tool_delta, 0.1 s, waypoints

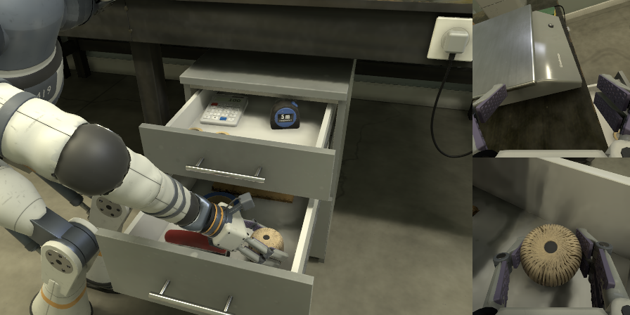R 53 638 591, 75 64 16, 21 0 -98, 71. L 81 75 957, 79 59 -19, -39 24 -89, 120. Camera 683, -2 57 82, 100 3 0

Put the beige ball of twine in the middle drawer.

R500500500500500500516
